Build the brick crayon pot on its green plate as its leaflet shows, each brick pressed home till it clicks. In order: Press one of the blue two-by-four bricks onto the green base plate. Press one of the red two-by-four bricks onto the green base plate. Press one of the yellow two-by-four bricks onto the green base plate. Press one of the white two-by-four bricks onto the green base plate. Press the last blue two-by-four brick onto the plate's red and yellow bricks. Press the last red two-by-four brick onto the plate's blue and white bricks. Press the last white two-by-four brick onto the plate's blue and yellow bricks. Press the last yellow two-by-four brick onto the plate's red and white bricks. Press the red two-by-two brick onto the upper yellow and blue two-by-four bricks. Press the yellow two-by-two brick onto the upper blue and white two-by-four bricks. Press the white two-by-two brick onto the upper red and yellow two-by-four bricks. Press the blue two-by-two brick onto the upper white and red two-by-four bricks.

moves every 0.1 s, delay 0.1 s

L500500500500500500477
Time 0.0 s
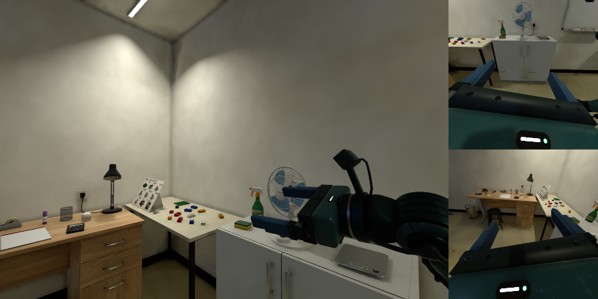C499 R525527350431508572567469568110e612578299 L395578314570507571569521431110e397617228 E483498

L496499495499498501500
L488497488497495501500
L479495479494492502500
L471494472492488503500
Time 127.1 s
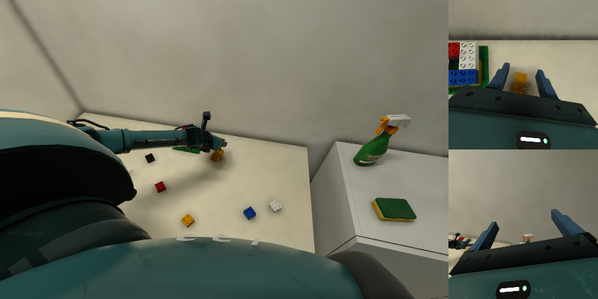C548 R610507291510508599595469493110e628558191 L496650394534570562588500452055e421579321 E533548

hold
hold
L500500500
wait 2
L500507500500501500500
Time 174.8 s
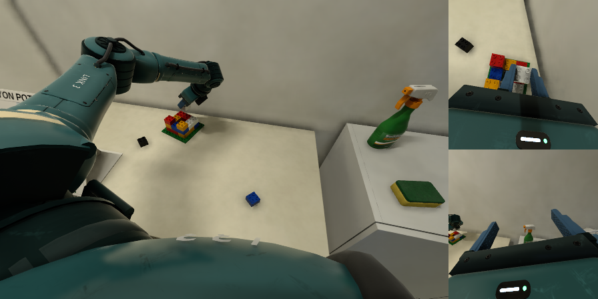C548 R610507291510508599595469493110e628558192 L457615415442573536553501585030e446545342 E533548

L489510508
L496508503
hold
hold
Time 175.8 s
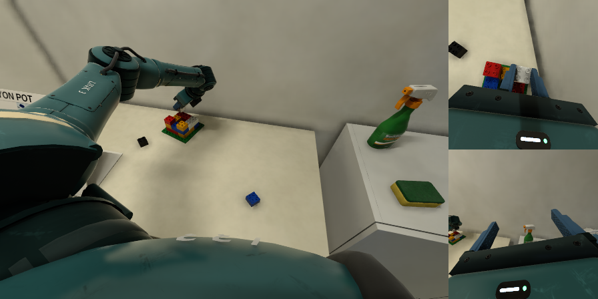C548 R610507291510508599595469493110e628558192 L453621417442573536553500585030e447549341 E533548

L499505500
L499505500
L500504500
L500504500
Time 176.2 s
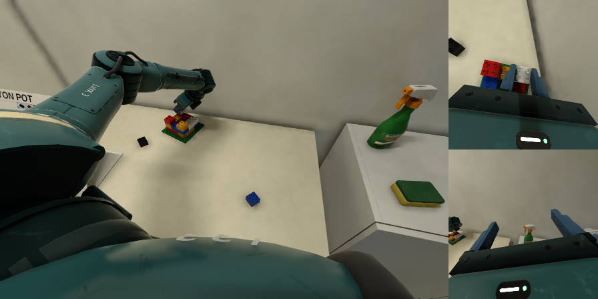C548 R610507291510508599595469493110e628558192 L453623417442573536552500585030e448550341 E533548

L500503500
L500503500
L501503500
L500504500
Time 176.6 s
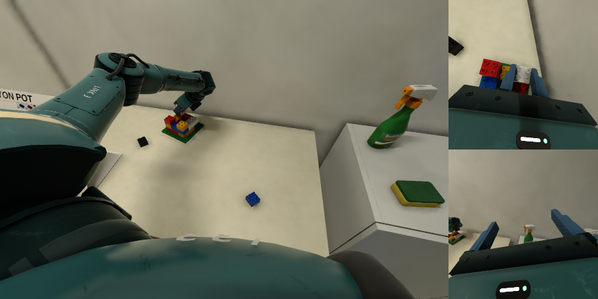C548 R610507291510508599595469493110e628558192 L453625417442573536552500585030e448551341 E533548

L500508500499500499500
L500512500
L500514500498500497500
L500516500497501496500
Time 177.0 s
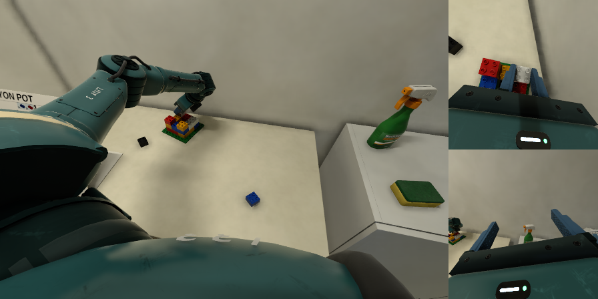C548 R610507291510507599595469493110e627558192 L453626418442573535552500585030e449552342 E533548

hold
hold
L500516499500500500500
L500514499501500501500
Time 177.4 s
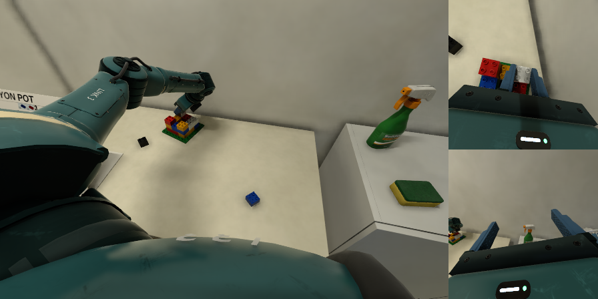C548 R610507291510507599595469493110e627558193 L453626418443574535552500585030e449553342 E533548

L500510499
L500505499
L500504499
hold
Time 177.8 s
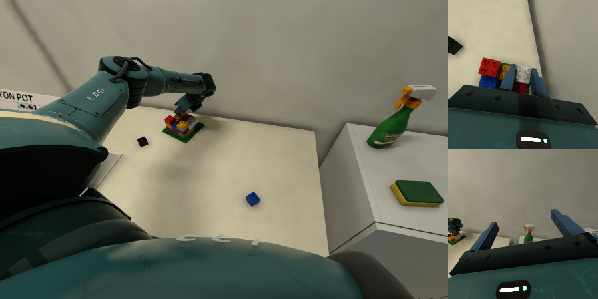C548 R610507291510508599595469493110e627558192 L453626417441573536552500586030e449552342 E533548

hold
L500503500499501500515
L500502500500501500514
L500502500500500500500
hold
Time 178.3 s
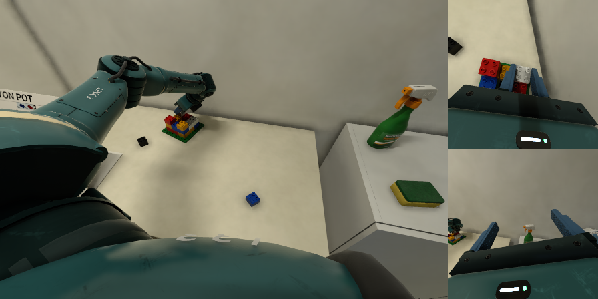C548 R610507291510508599595469493110e628558192 L453626417442572536552500585030e449552341 E533548

hold
hold
hold
hold
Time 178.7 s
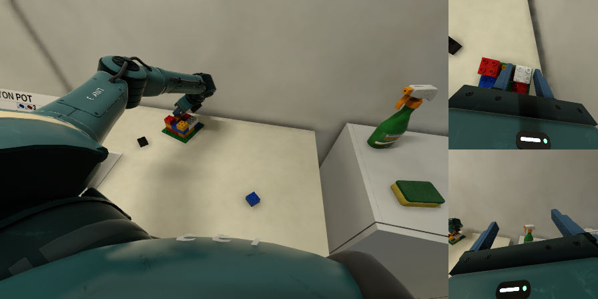C548 R610507291510508599595469493110e628558192 L453626417441573536552500585044e449552341 E533548

L501490499500500500511
L503479496e492483502
L512471488499501498500
L522471479498501497500
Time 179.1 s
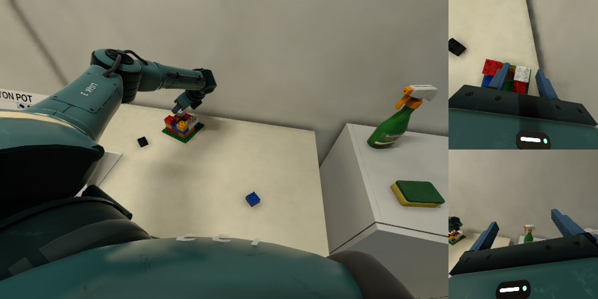C548 R610507291510508599595469493110e628558192 L455619415442573536553500585055e446547342 E533548

L532481470497502496500
L537493463496502495500
L540503459496502495500
L541507459496502495500e505499501
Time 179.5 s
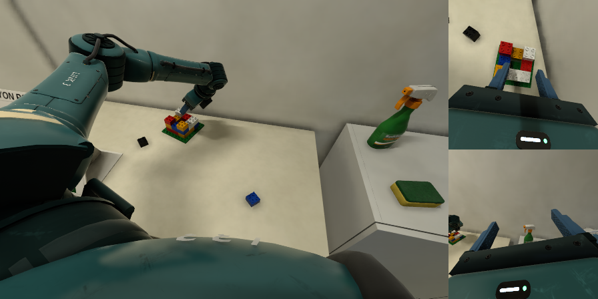C548 R610507291510508599595469493110e628558192 L470614401448578535555499583055e442542341 E533548

L541510458496503495500e510498502
L539510458497503495500
L537509457497503496500
L536508456497503497500
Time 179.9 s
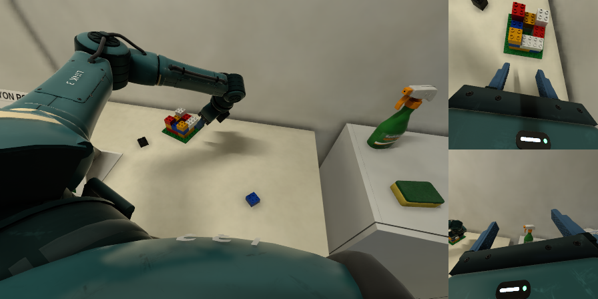C548 R610507291510508599595469493110e628558192 L486618384455583534559499581055e446542342 E533548

L536506455497504498500
L534506454497504498500
L531505453498505499500e521504501
L530504453499505500500e524504500
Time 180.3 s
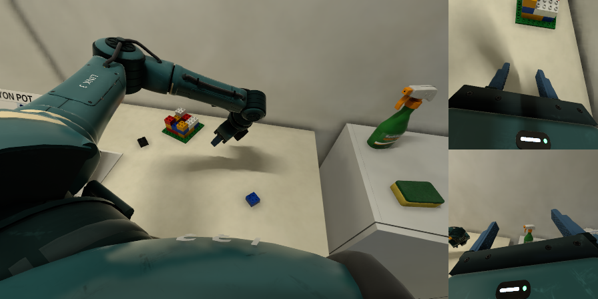C548 R610507291510508599595469493110e628558192 L500620365460585534564500577055e453545342 E533548

Re500501501 L529503452500506501500e528504500
L528503451500506501500
L525503451502508503500
L525501452503509504500
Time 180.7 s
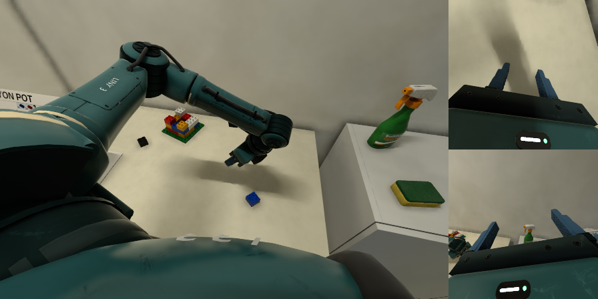C548 R610507291510508599595469493110e628558192 L512621345461584539571500571055e466547342 E533548

L523501453506511506500e548501490
L522501458508512507500e553496486
L518503467508511506500e551492483
L513507477507509505500e541496483
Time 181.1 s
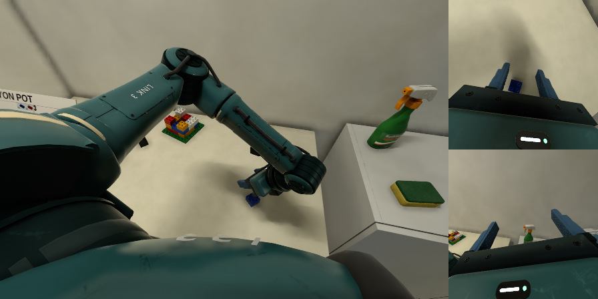C548 R610507291510508599595469493110e627558192 L521622328462576553581500558055e486547337 E533548

L507511488505506503500e526503487
L504513494503503502500e514507492
L501509498
L501504499
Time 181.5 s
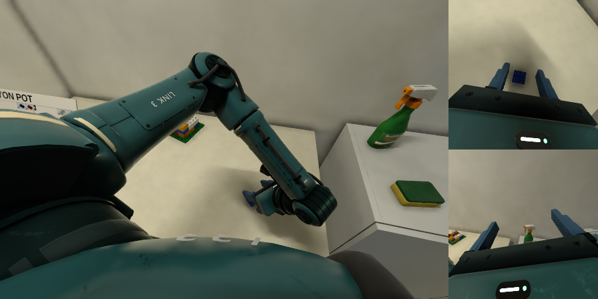C548 R610507291510508599595469493110e628558192 L523626324462571559584500554055e494548333 E533548

hold
hold
hold
L499507500
L498514500
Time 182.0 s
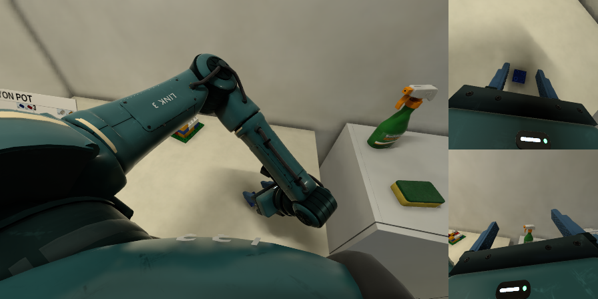C548 R610507291510508599595469493110e628558192 L523627324462572559584500554055e494549333 E533548

L498521500500501500500
L499522501
L499519500
L500512500
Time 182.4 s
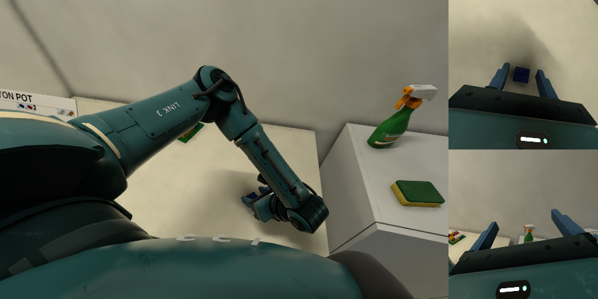C548 R610507291510508599595469493110e628558192 L522635324463572559585500553055e495553331 E533548

L500506500
hold
hold
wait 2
L500500500500500500460
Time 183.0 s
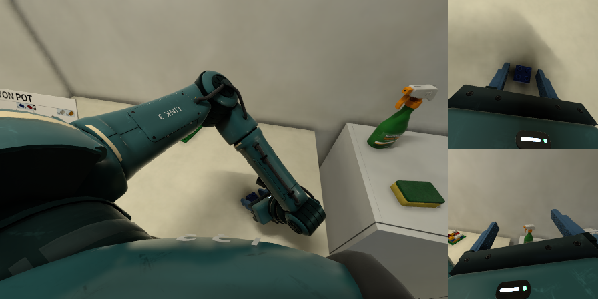C548 R610507291510508599595469493110e628558192 L522637324463572559585500553055e495555331 E533548

L500500500500500500460
L500500500500500500460
L500500500500500500460
L500500500500500500466
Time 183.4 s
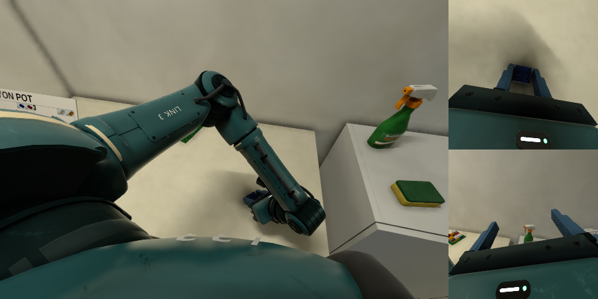C548 R610507291510508599595469493110e628558192 L522637324463572559585500553031e495555331 E533548

hold
hold
hold
L500490500
L499479501
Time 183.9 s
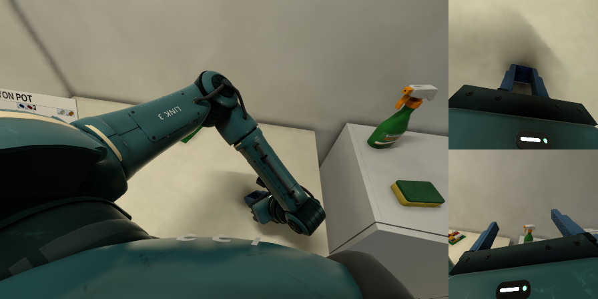C548 R610507291510508599595469493110e628558192 L522636324463572559585500553030e495554331 E533548

L496466506500499500500
L491460513500498500500
L484464525500497500500e476468515
L476474535500496500500e467471516
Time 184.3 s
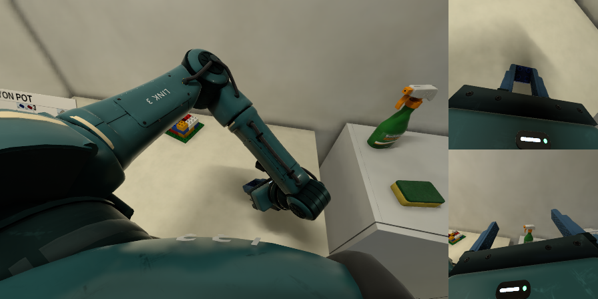C548 R610507291509508599595469493110e628558192 L519621330462572558584500555030e488543336 E533548

L471484542500495501500
L469490545500494501500
L469493546500494500500
L470493546501494500500
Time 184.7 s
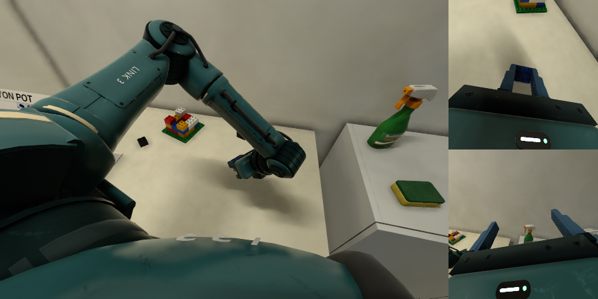C548 R610507291509508599595469493110e628558192 L506616348457572555579501561030e471536341 E533548

L470494545501494500500
L470494546500494500500
L470495546500493500500e472492501
L471496546501493500500e472498500
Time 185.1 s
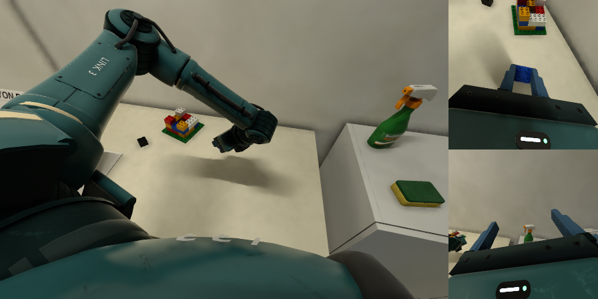C548 R610507291509508599595469493110e628558192 L493614366452572550573501568030e457533343 E533548

L471496546501493500500e475507500
L470498546500492500500
L470499547500492500500
L472501546501492500500
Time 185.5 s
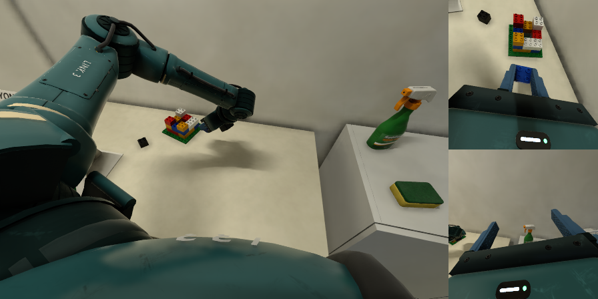C548 R610508291510508599595469493110e627559191 L481614386446572545565501576030e449536342 E533548

L473502546501492500500
L473504544501492500500
L477507538501493500500
L483510530501495500500
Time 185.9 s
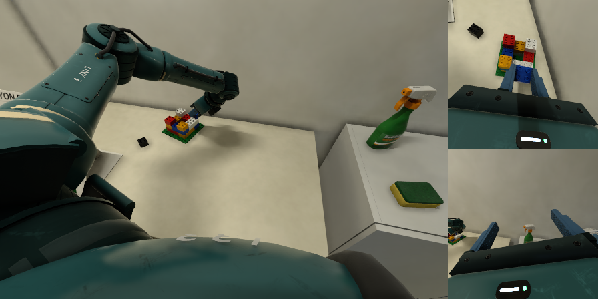C548 R610508291510508599595469493110e627559191 L470616403441571538555500583030e449540342 E533548

L490513519500497500500
L496513510
L500509504
hold
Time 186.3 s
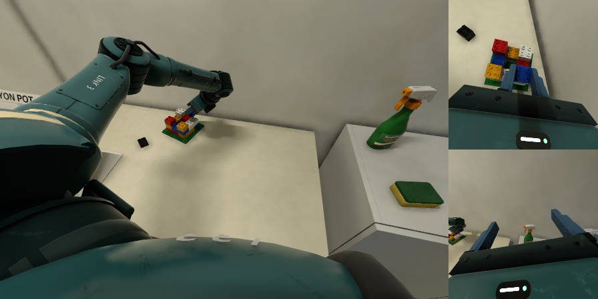C548 R610508291510508599595469493110e627559191 L467620409440571537553501585030e453545342 E533548

hold
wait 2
L500505500500499499500
L499510500
L500511500
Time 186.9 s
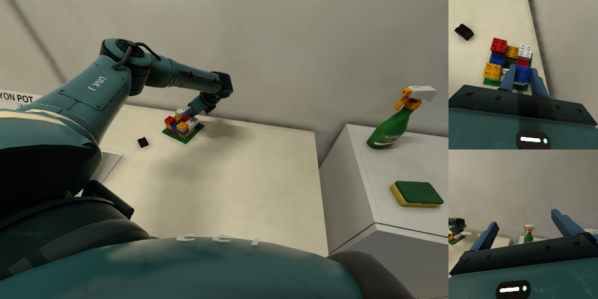C548 R610508291510508599595469493110e627559191 L467622409440572536552500585030e453546342 E533548

L500508500e504501500
L500506500
L500506500
L500505500
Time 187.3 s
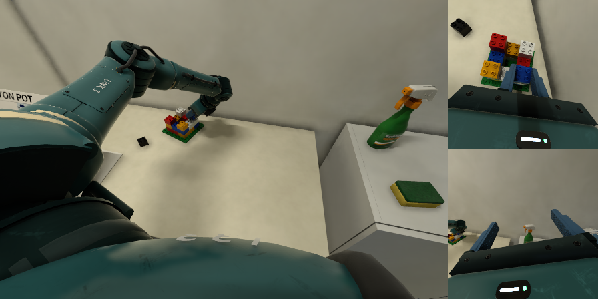C548 R610507291510508599595469493110e627558192 L466624409441572536552500585030e455546342 E533548

L500505499
L500504500
L500504500
L500508500500500499500
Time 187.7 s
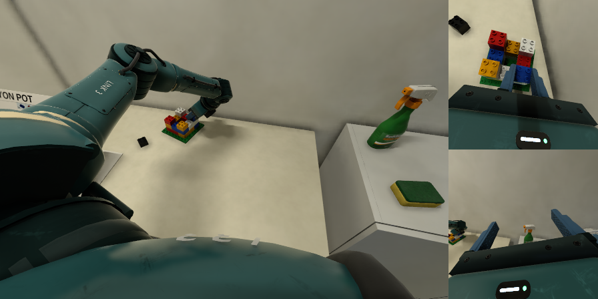C548 R610507291510508599595469493110e627558192 L466626409440572536552500585030e455547342 E533548

L500512500499500498500
L500514500498500497500
L500515500497500496500
L500516500
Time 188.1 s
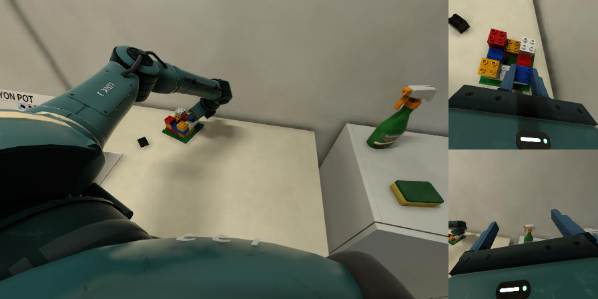C548 R610507291510507599595469493110e627559192 L466627410441572536552500585030e456549343 E533548

hold
L500516500500500499500
L500514500501500501500
L500510500
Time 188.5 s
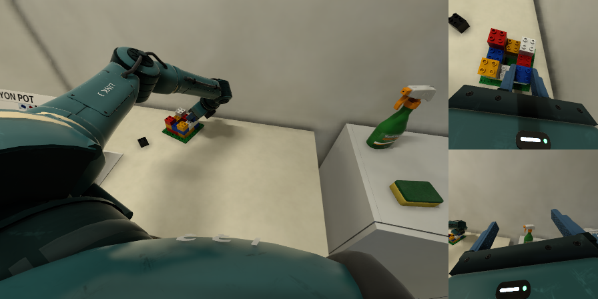C548 R610507291510507599595469493110e627559193 L467627410440571536552500586030e457549343 E533548

L500506500499501498500
L500505500
hold
hold
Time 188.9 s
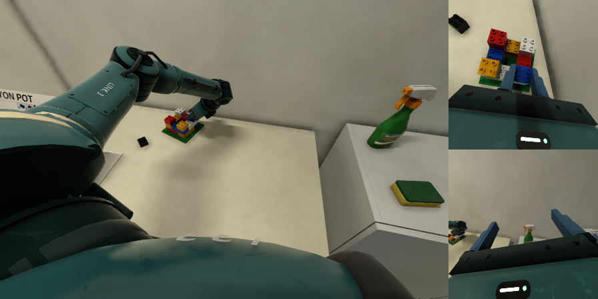C548 R610507291510508599595469493110e627558192 L466626409440571537552500585030e456548342 E533548

L500503500
L500502500
L495502502500500499500
L488502504
L479502507
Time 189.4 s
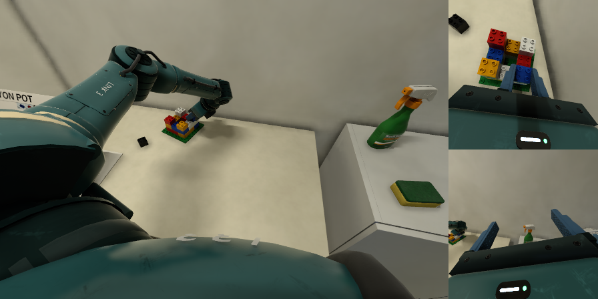C548 R610507291510508599595469493110e627558192 L465626409440571537552500585030e454548342 E533548

L471502510
L464502512
L457502513
L454501513500499500500
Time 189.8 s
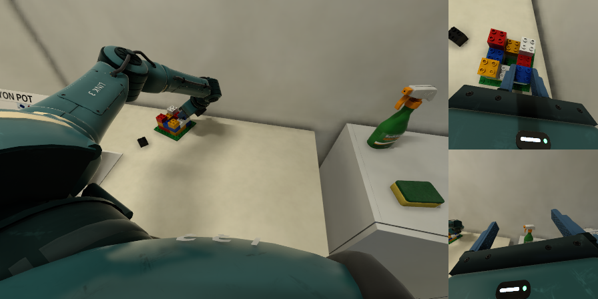C548 R610507291510508599595469493110e627558192 L455626413440572537552500585030e449548342 E533548

L453501513
L453501512
L455501511
L456501511
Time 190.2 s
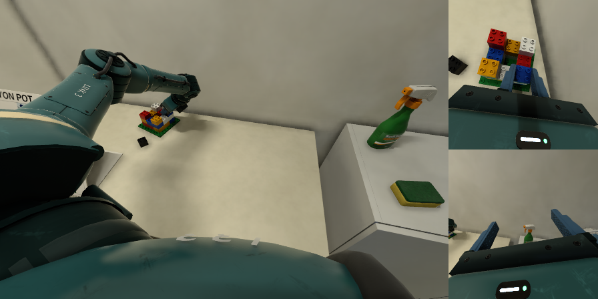C548 R610507291509508599595469493110e627558192 L434627418440572536551500586030e439549340 E533548

L460501510500499500500
L465501508
L471501506
L478501504
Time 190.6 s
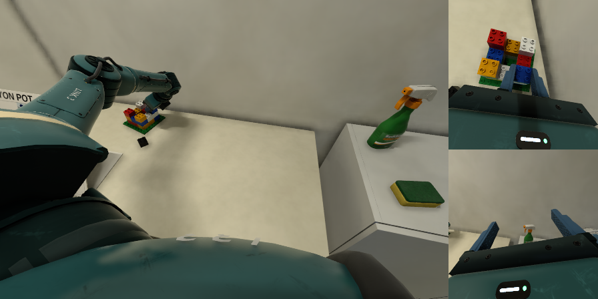C548 R610507291510508599595469493110e627558192 L419627422440572535550500586030e435552339 E533548

L484501503
L492501502
L496501501
hold
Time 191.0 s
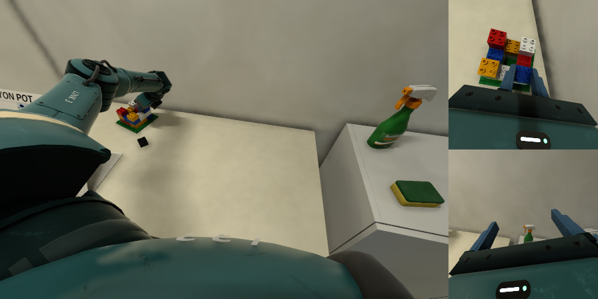C548 R610507291510508599595469493110e627558192 L413627423440572535550500586030e435552338 E533548

hold
hold
L500501500500500500514
hold
hold
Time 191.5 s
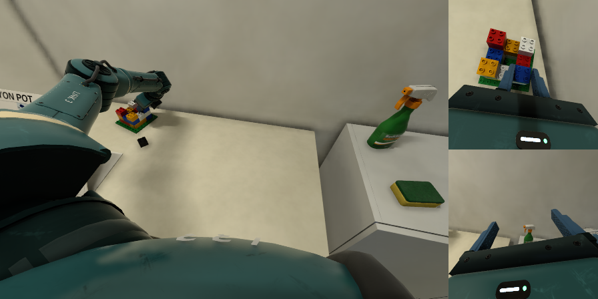C548 R610507291510508599595469493110e627558192 L413627423440572535550500586043e435552338 E533548

hold
hold
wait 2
L502492500
L503483498
